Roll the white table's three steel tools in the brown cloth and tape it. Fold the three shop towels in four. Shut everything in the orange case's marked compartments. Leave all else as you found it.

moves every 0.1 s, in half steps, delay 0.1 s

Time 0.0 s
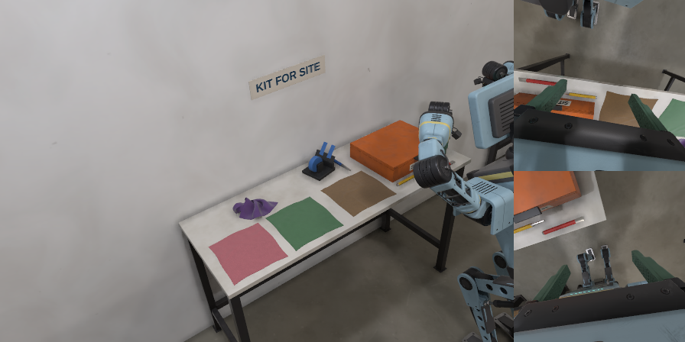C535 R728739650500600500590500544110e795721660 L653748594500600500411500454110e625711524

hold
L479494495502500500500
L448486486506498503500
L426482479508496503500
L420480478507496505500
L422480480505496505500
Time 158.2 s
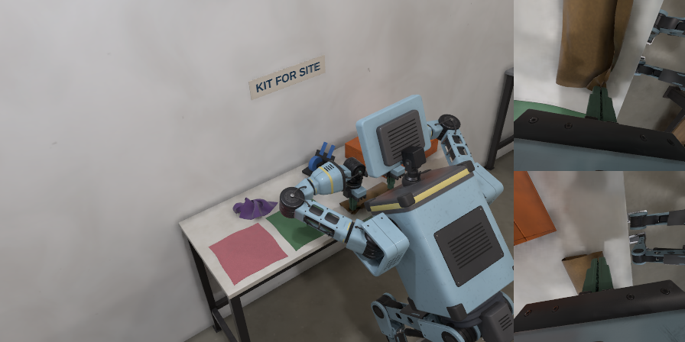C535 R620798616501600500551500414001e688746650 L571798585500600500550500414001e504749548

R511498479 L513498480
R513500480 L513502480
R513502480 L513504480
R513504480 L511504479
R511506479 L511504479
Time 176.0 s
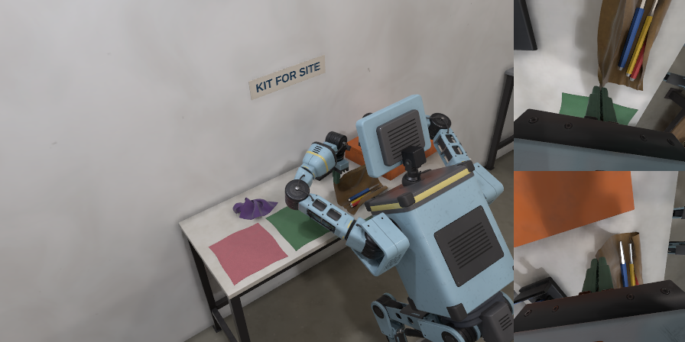C535 R602779643500600500553500415002e676743649 L557780613500600500553500415002e510746556

hold
hold
hold
hold
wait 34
R489514519 L487516520
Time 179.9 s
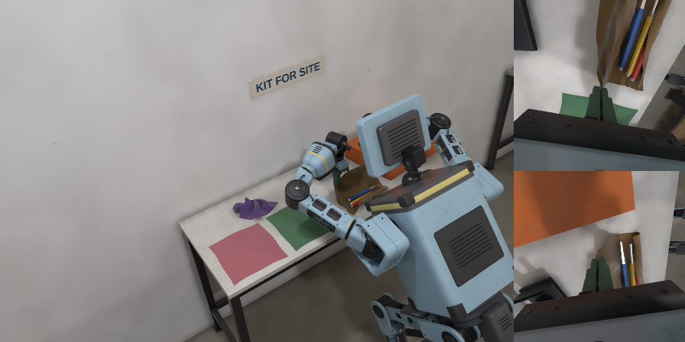C535 R602780643500600500553500415002e676743649 L557780613500600500553500415002e511746556

R478530535 L476534541
R473542542 L470546550
R476544541 L473548546500500500500
R478548535 L475552543
R481550533 L478558539
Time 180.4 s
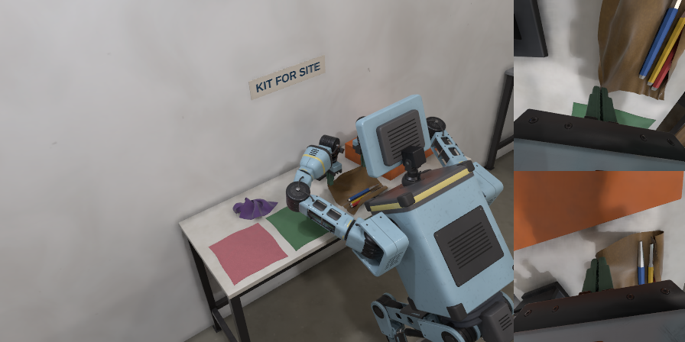C535 R596790653500600500553499415002e671749650 L550791624500600500553500415002e512753560

R481550530 L481558533
R486546522 L484550528
R492532515 L489536519
R495518509 L494522511
R497508506 L497510506
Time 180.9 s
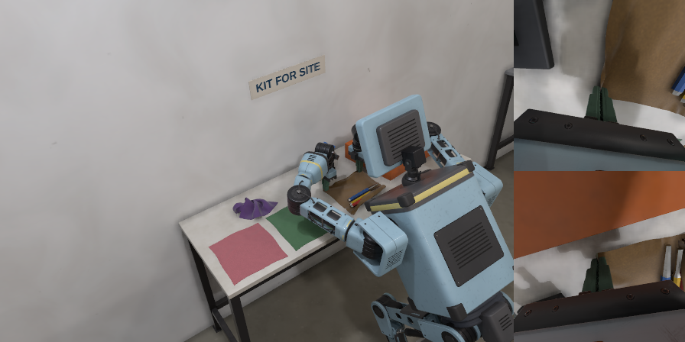C535 R592800659500600500553500415002e668754651 L546803630500600500553500415002e512759563

hold
hold
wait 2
L498500500500500500514
L498500500500500500508
L500500500
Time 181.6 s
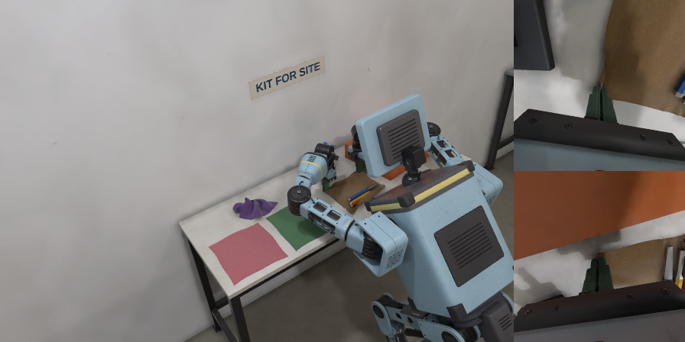C535 R592800659500600500553500415002e668754651 L545804631500600500553500415005e512760563

hold
L502500500500500500509
L500500500
hold
hold
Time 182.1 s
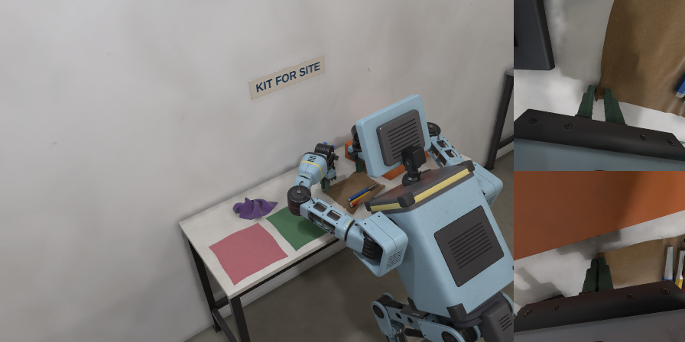C535 R592800659500600500553500415002e668754651 L546804631500600500553500415018e512760563

hold
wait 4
L503476492
L507454481
L512452463e489472480
L516468448e482478473
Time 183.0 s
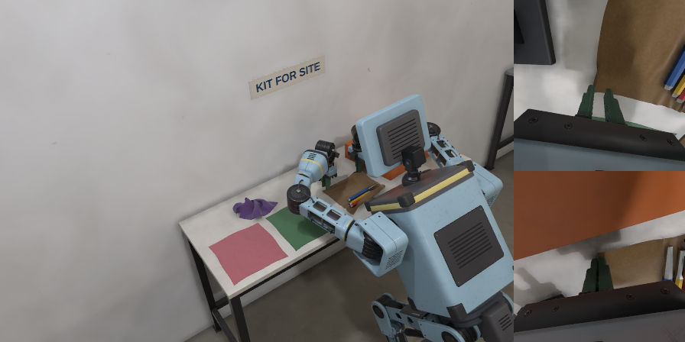C535 R592800659500600500553500415002e668754651 L547796626500600501553501415018e511756561

Re500494498 L520476436e477484468
L523482427e475488464
L528484421
L530492422
L532498424
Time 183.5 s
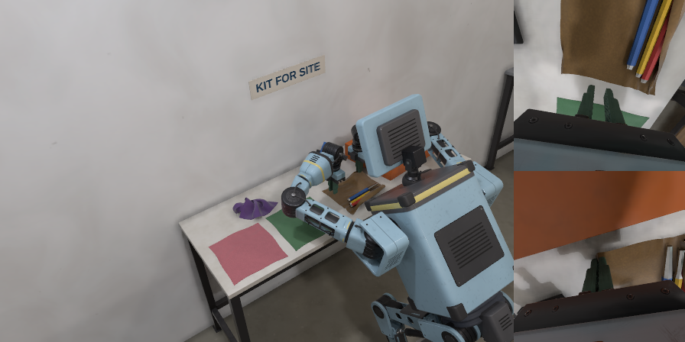C535 R592800659500600500553500415002e668753651 L554792607500600501553501415018e505753551

L536502427
L535506430500500500500
L531508440e493492483
L522506459
L514504476
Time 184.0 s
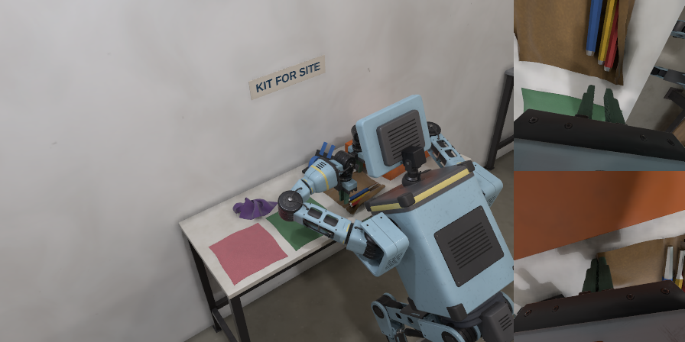C535 R592801659500600500553500415002e668754651 L563793591500600501553501415018e503752546

L508500489
hold
L500500500
hold
hold
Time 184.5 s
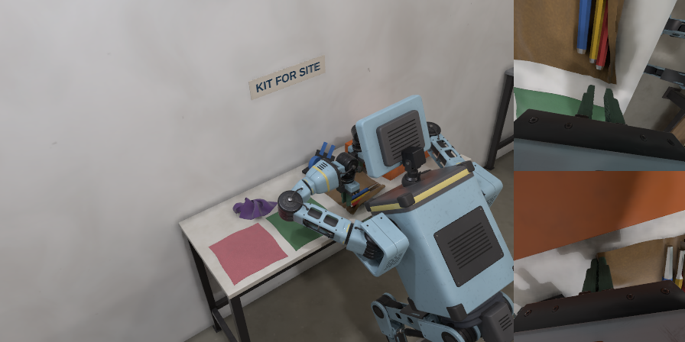C535 R592800659500600500553500415002e668754651 L564793589500600500553500415018e503751546

hold
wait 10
L497512508500500500492
L494524515500500500488
L491530517
L494530515
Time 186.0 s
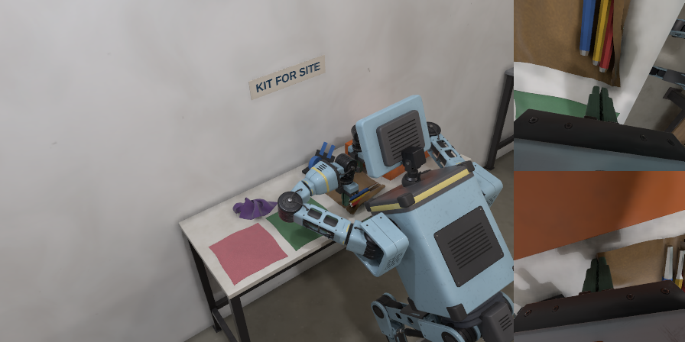C535 R592800659500600500553500415002e668754651 L563796591500600500553500415002e502753546

L497526510
L501522504
L502520502
L502520500
L502512500
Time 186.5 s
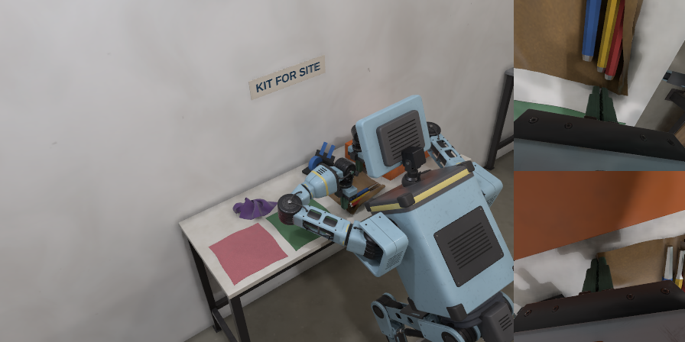C535 R592800659500600500553500415002e668754651 L562803593500600500553500415002e502758548

hold
hold
L500500500
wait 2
L502500502
L505500505
L507500505
L509500505
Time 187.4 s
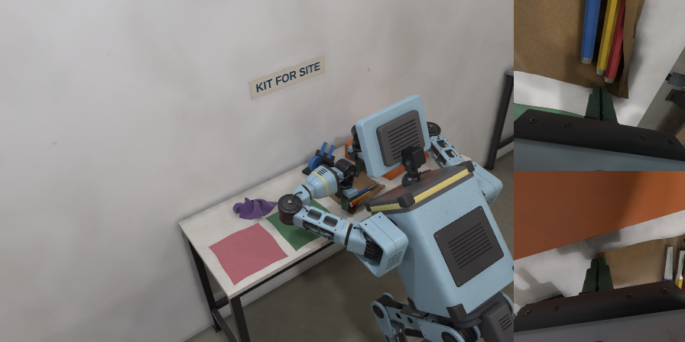C535 R592800659500600500553500415002e668754651 L563804594500600500553500415002e503758549

L509500505
L509500505
L510500503
L508500503
L505500505
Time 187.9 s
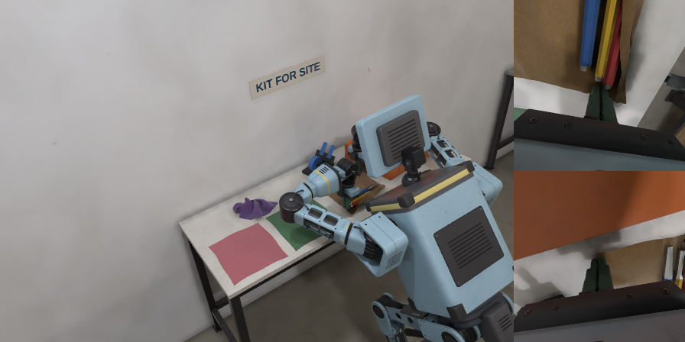C535 R592800659500600500553500415002e668754651 L566804595500600500553500415002e504758551

hold
hold
hold
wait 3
L498490488500500500508
L495482477500500500514
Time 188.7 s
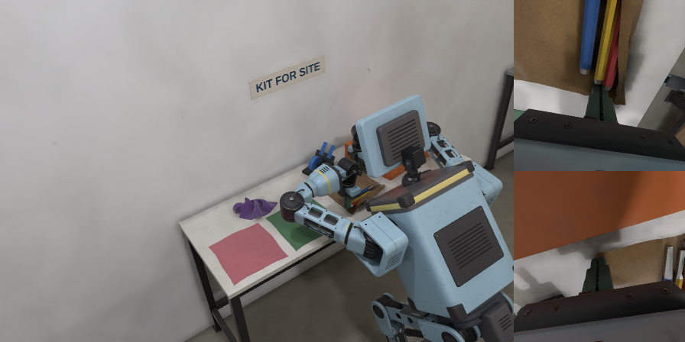C535 R592800659500600500553500415002e668754651 L566804595500600500553500415002e504758552

L499480467
L506486460500500500517e491484480
L510496461
L513508466
L512516476
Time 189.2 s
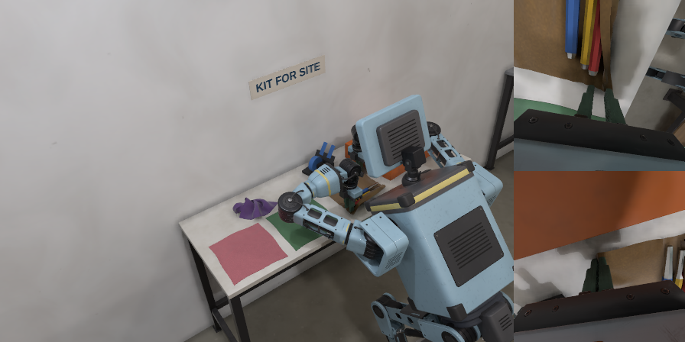C535 R592800659500600500553500415002e668754651 L567800586500600500553500415019e502755547

L508518487
L503516494
L500510498
L500506500
hold
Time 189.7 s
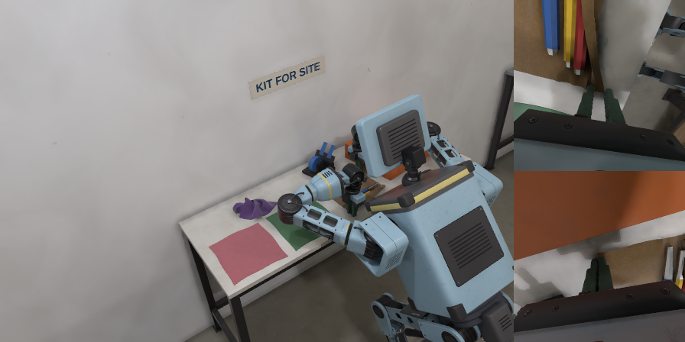C535 R592800659500600500553500415002e668754651 L569804583500600500553500415019e502756547

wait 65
L500502500
L500504500
L500506500
hold
hold
L500506500500500500496
L498506502
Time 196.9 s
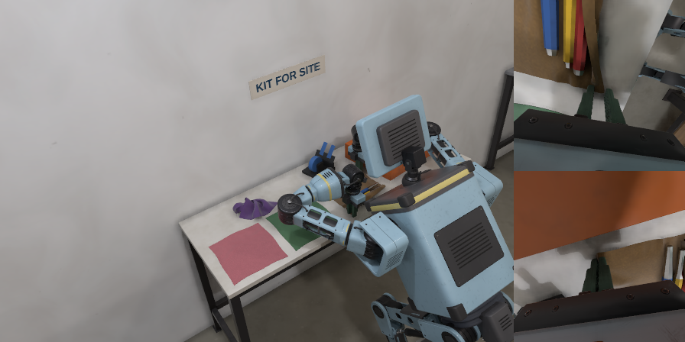C535 R592800659500600500553500415002e668754651 L569805583500600500553500415019e502757547

L498504502498500500497
L497504504
L497506504498500500494
L497506506500500500494
L495506505500500500495
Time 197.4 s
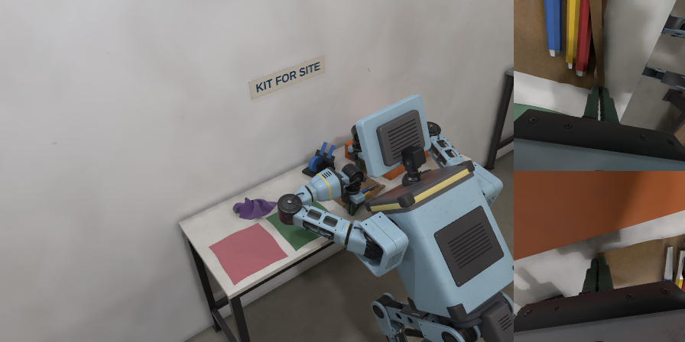C535 R592800659500600500553500415002e668754651 L568805584500600500553500415004e502757547

L495504505
hold
L498506502
hold
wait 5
L497490504498500500500
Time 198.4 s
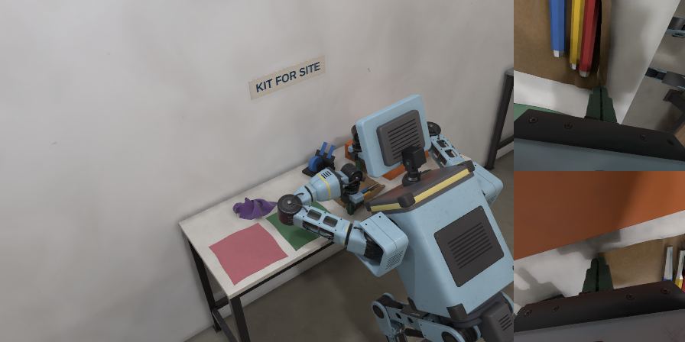C535 R592800659500600500553500415002e668754651 L568805585500600501553501415001e502757547

L495476507
L494468511
L494470513
L492476515498500502500
L489482517
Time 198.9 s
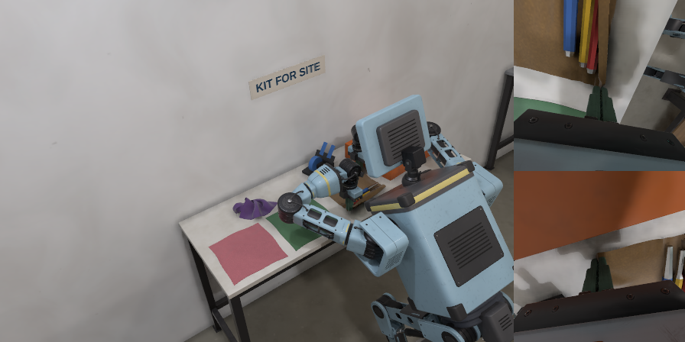C535 R592800659500600500553500415002e668754651 L567799587500600500553500415001e502755547

L489488519
L489494521
L487500520
L486504522
L486508522
